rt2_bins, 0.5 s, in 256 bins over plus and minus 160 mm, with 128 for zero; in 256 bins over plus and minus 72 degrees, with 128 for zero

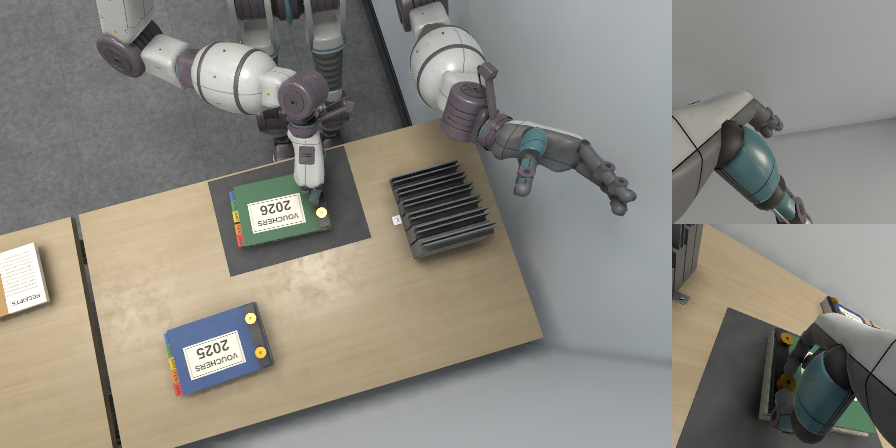R 375 7 46, 4 -2 -100, 98 -17 4, 11, tips 24 36 133, 26 80 135, 8 55 78. L 573 372 525, 81 -17 56, -22 -97 2, 119, tips 21 14 152, 30 -130 154, 6 -130 154. Base. Camera 703 13 1189, -19 3 -98, 13 99 1

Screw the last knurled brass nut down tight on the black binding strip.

0 128 130 128 128 128 224 227 128 128 128 128 128 128 128 127 136 128 128 128 128 128 128 0 128 128 128 128 128 128 128 128 128 128 128 128
